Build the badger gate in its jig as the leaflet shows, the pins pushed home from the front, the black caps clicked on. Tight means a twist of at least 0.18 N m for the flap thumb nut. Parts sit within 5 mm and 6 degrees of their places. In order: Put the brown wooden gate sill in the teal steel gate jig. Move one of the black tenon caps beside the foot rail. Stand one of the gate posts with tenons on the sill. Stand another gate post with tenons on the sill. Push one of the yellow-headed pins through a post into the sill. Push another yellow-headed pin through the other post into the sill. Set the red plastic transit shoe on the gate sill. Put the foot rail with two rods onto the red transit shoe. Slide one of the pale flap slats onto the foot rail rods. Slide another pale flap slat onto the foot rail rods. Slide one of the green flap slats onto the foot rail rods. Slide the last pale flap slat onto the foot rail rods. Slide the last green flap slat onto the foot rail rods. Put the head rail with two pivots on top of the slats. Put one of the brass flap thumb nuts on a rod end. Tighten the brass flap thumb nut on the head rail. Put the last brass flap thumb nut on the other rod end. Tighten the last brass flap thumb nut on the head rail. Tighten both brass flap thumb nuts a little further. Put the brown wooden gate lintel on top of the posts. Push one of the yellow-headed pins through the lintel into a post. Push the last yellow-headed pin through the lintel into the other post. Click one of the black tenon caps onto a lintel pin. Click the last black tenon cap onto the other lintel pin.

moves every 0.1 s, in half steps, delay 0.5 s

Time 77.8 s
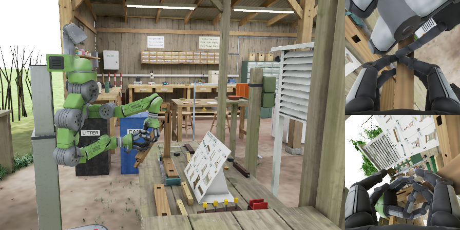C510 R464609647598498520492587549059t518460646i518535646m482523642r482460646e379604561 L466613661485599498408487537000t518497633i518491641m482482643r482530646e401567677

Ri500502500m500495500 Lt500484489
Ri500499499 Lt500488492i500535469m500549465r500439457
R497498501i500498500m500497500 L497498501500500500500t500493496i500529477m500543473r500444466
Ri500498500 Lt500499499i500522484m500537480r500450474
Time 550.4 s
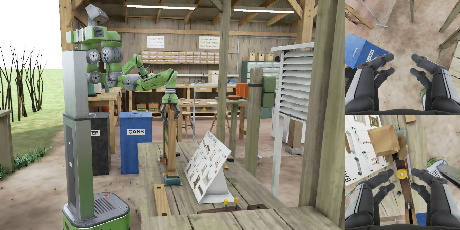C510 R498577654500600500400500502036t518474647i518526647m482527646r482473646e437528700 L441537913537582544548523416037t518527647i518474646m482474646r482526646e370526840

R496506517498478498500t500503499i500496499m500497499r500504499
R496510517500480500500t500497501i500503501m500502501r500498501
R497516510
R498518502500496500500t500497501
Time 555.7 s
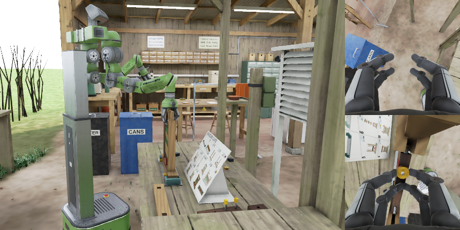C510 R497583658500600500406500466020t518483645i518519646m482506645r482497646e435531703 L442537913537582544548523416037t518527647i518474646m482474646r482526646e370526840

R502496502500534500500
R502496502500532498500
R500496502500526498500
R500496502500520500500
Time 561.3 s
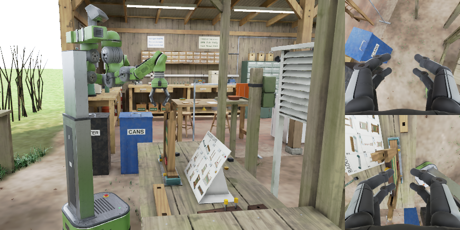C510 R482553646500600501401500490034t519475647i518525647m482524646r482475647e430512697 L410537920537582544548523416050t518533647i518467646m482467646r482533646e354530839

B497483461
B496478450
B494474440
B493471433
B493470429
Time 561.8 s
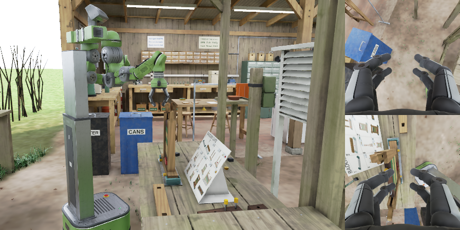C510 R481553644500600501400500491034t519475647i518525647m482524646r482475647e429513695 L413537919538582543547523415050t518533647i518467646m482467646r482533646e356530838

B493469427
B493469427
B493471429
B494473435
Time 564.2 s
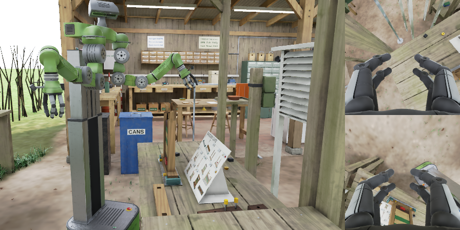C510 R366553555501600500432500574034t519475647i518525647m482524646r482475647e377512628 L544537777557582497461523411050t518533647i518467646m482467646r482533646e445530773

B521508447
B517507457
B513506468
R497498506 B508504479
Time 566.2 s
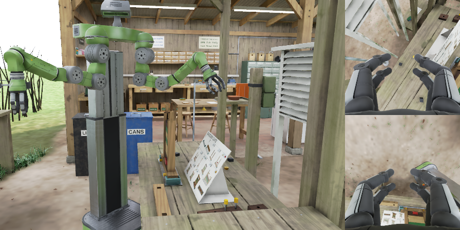C510 R321553574501600500470500595034t519475647i518525647m482524646r482475647e361512636 L575537700551582473427523436050t518533647i518467646m482467646r482533646e484530739

R498532504e500534500 L498532504e500534500
R500538504e500540500 L500540504e500538500
R500544504e500544500 L500546502e500542500
R500550502e500550500 L500550502e498546500
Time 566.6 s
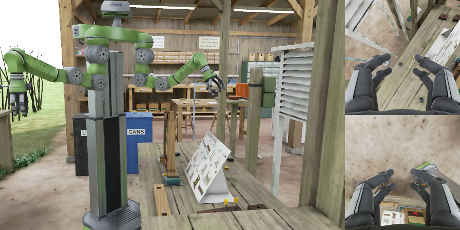C510 R321555574501600500470500595034t519475647i518525647m482524646r482475647e361514636 L576539700550582473427523436050t518533647i518467646m482467646r482533646e484531739

R500546502e500548500 L500548504e500546500
R500544502e500546500 L500546504e500546500
R500542504e500544500 L500542504e500544500
R500540504e500542500 L500540504e502542500
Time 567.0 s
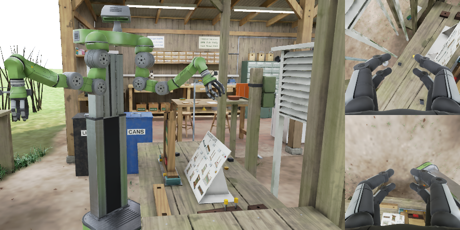C510 R321563574501600500470500595034t519475647i518525647m482524646r482475647e361522636 L575547700551582473427523436050t518533647i518467646m482467646r482533646e484539739

R500538504e500540500 L500538504e502540500
R500540502e500542500 L500542502e500542500
R500540502e500542500 L500542502e500542500
R500538502e500540500 L500540502e500542500
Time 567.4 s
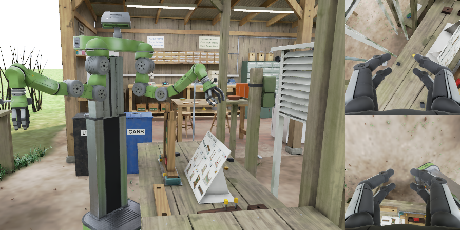C510 R321573574501600500470500595034t519475647i518525647m482524646r482475647e361532636 L576557700551582473427523436050t518533647i518467646m482467646r482533646e484549739

R500540504e500542500 L500540504e500542500
R500538504e500542500 L500540504e500540500
R500538504e500540500 L500538504e500540500
R500536502e500538500 L500536502e502538500
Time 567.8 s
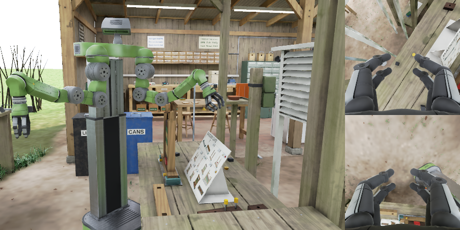C510 R321583574501600500470500595034t519475647i518525647m482524646r482475647e361542636 L575567700551582473427523436050t518533647i518467646m482467646r482533646e484558739

R500540502e500540500 L500542502e500540500
R500540502e500542500 L500542502e500542500
R500538502e500540500 L500540504e500540500
R500538502e500538500 L500538504e500538500
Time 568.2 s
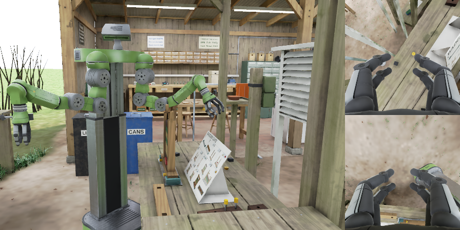C510 R321592575501600500470500595034t519475647i518525647m482524646r482475647e361551636 L575576700550582473427523436050t518533647i518467646m482467646r482533646e484568739

R500534504e500536500 L500534504e502536500
R500534504e500536500 L500534502e502536500
R500534502e500536500 L500536502e500536500
R500536502e500538500 L500538502e500536500
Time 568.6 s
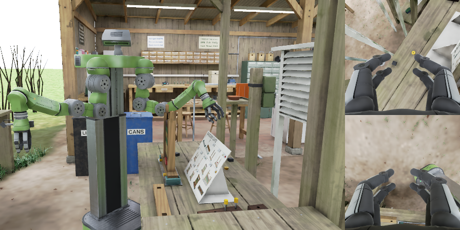C510 R321601574501600500470500595034t519475647i518525647m482524646r482475647e361560636 L575585700550582473427523436050t518533647i518467646m482467646r482533646e484577739

R500536502e500538500 L500536502e500538500
R500536504e500538500 L500536504e500538500
R500534504e500536500 L500536504e500538500
R500532502e500536500 L500534502e500536500
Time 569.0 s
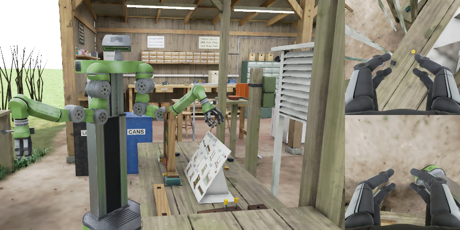C510 R321609574501600500470500595034t519475647i518525647m482524646r482475647e361568636 L576593700550582473427523436050t518533647i518467646m482467646r482533646e484585739

R500532502e500536500 L500534502e500534500
R500534502e500534500 L500534502e500534500
R500532502e500534500 L500532504e500534500
R500534502e500536500 L500534504e500536500
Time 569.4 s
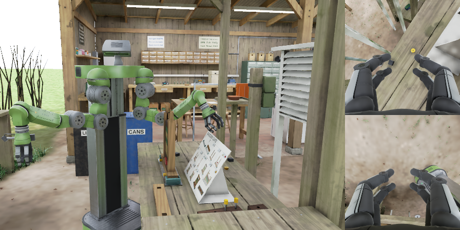C510 R321617574501600500470500595034t519475647i518525647m482524646r482475647e361576636 L576601700551582473427523436050t518533647i518467646m482467646r482533646e484593739

R500534502e500536500 L500536502e500536500
R500534504e500536500 L500536502e500536500
R500532502e500534500 L500534502e500536500
R500534502e500534500 L500534502e500536500
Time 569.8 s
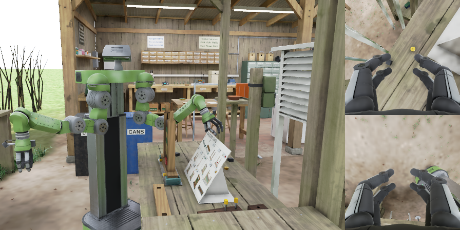C510 R321625574501600500470500595034t519475647i518525647m482524646r482475647e361584636 L576609700550582473427523436050t518533647i518467646m482467646r482533646e484601739

R500532502e500534500 L500534502e500534500
R500532504e500534500 L500532504e500534500
R500532502e500534500 L500532504e500534500
R500530502e500534500 L500532502e500532500
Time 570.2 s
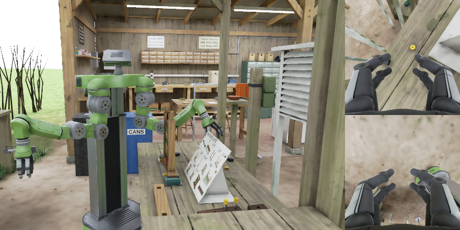C510 R321633574501600500470500595034t519475647i518525647m482524646r482475647e361592636 L576617700551582473427523436050t518533647i518467646m482467646r482533646e484609739

R500528502e500530500 L500530502e500532500
R500524502e500526500 L500524502e504530498
R500516502e498524498 L500518502e504524498
R500508502e498516498 L500510502e502514498
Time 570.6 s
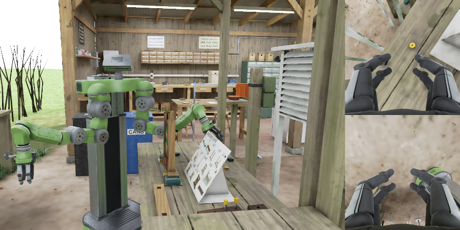C510 R321640575501600500470500595034t519475647i518525647m482524646r482475647e361599636 L575624700551582473427523436050t518533647i518467646m482467646r482533646e484616739

Re500506500 L500504502e502506498
hold
hold
E507500
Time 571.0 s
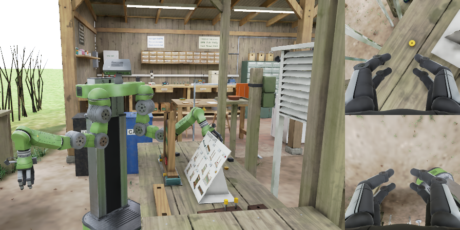C510 R321647574501600500470500595034t519475647i518525647m482524646r482475647e361606636 L575631700551582473427523436050t518533647i518467646m482467646r482533646e484623739

E529500
R500500502 E560500
E594500
E620500
E636500
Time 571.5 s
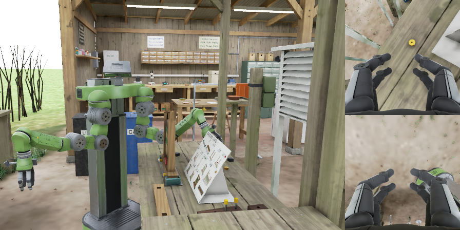C510 R321648574501600500470501595034t519475647i518525647m482524646r482475647e361608636 L576632700551582473427523436050t518533647i518467646m482467646r482533646e485625739

E638500
E626500
E602500
E568500
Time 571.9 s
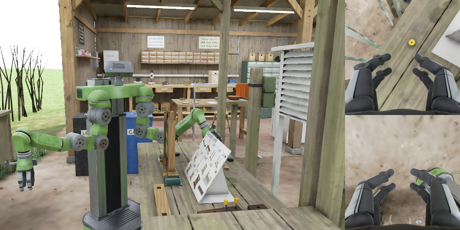C510 R321648574501600500470500595034t519475647i518525647m482524646r482475647e361608636 L575632700551582473427523436050t518533647i518467646m482467646r482533646e485625739

hold
hold
hold
hold
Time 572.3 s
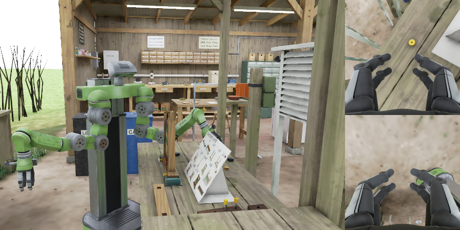C510 R321648574501600500470500595034t519475647i518525647m482524646r482475647e361608636 L576632700550582473427523436050t518533647i518467646m482467646r482533646e485625739

hold
hold
L501500502501500502500
L512508492503498512500
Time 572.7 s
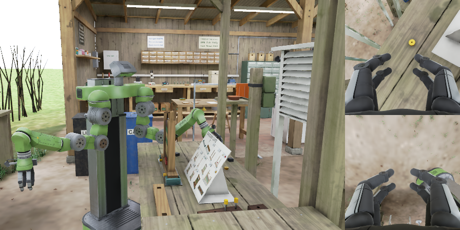C510 R321648574501600500470500595034t519475647i518525647m482524646r482475647e361608636 L576632700550582473427523436050t518533647i518467646m482467646r482533646e485625739

L525516484508496521500
L534520478511494528500
L535520475511492532500
L532520474511492532500
L528520471513492532500
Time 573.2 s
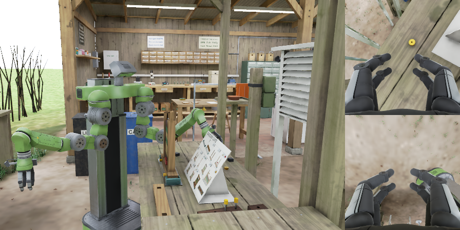C510 R321648574501600500470500595034t519475647i518525647m482524646r482475647e361608636 L576633700549583473427523436050t518533647i518467646m482467646r482533646e485625739

L523522465513490532500
L521520459514488531500
L513518456515490526500
L505516460512490521500
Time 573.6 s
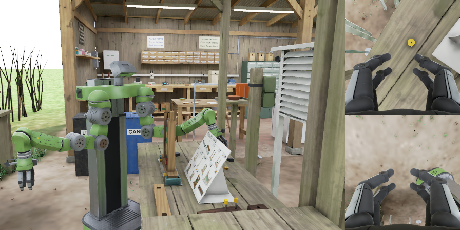C510 R321648574501600500470500595034t519475647i518525647m482524646r482475647e361608636 L583638695530594483426511433050t518533647i518467646m482467646r482533646e498615732

L500510476507494510500
L499500494501498502500
hold
hold
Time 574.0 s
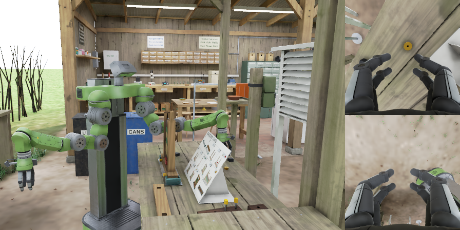C510 R321648574501600500470500595034t519475647i518525647m482524646r482475647e361608636 L587643686507600495430502429050t518533647i518467646m482467646r482533646e513599723

L499512503499504498500
L499526503499506498500
L499540503500506500500
L499550503
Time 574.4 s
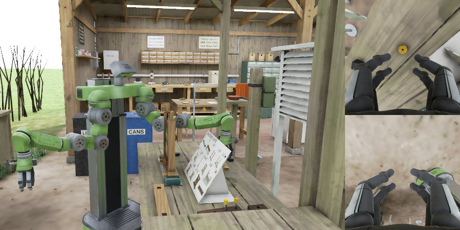C510 R321648574501600500470500595034t519475647i518525647m482524646r482475647e361608636 L587645682500600500433500426050t518533647i518467646m482467646r482533646e519591717

L501550502
L499544503
L499532503
L499518503
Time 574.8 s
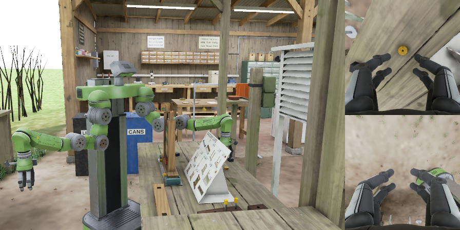C510 R321648574501600500470500595034t519475647i518525647m482524646r482475647e361608636 L587649682500600500430500428050t518533647i518467646m482467646r482533646e518594717

L498508501
hold
hold
hold
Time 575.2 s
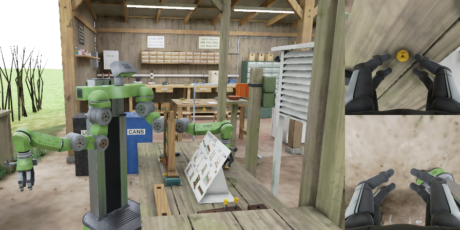C510 R321648574501600500470500595034t519475647i518525647m482524646r482475647e361608636 L587659682500600500430500429050t518533647i518467646m482467646r482533646e518599717

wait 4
Lt500495500i500505500m500505500r500495500
hold
Lt500495500
Lt500495500i500505500m500505500r500495500
Lt500495500i500505500r500495500
Lt500495500i500505500m500504500
